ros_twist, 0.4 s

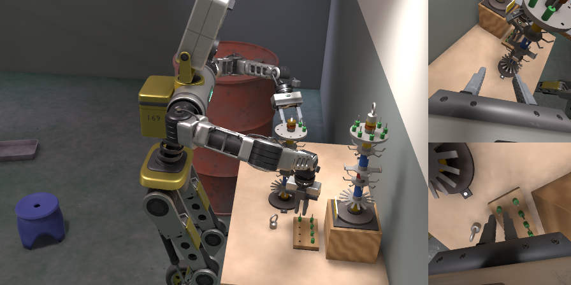R 452 -139 68, 0 0 -100, 97 -26 0, 16. L 405 158 248, 28 -67 -68, -92 -39 0, 56. Base. Camera 339 -1601 1205, -11 85 -52, 99 14 1

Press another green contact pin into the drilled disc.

right_twist: {linear: {x: 0.000, y: 0.000, z: -0.044}, angular: {x: 0.00, y: 0.00, z: 0.00}}
right_gripper: {position: 0.016}
left_twist: {linear: {x: 0.000, y: 0.000, z: 0.000}, angular: {x: 0.00, y: 0.00, z: 0.00}}
left_gripper: {position: 0.056}
cmd_vel: {linear: {x: 0.000, y: 0.000}, angular: {z: 0.000}}
